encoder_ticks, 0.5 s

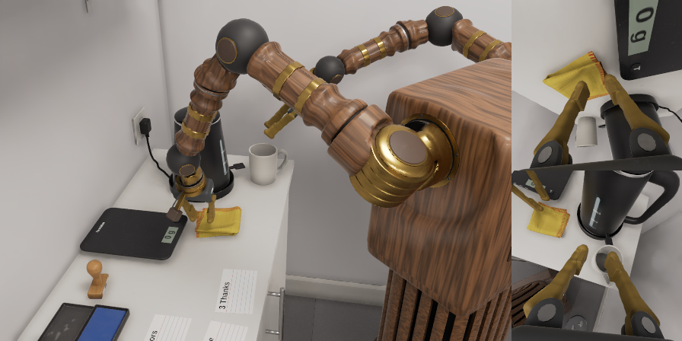R joints 104 14 68 91 78 34 -144, 549 84 916, 40 53 -75, 79 -61 0, 29. L joints 121 13 -14 96 59 -29 62, 497 333 774, 21 -27 -94, 72 69 -3, 27. Torso joints 334. Camera -389 796 1503, 70 -49 -52, -58 -82 0
3230,2204,2820,3085,2940,2433,412,29,3422,2199,1891,3141,2723,1722,2751,27,334

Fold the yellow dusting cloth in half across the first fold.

3230,2204,2819,3085,2938,2432,413,29,3395,2207,1898,3128,2739,1730,2734,27,335
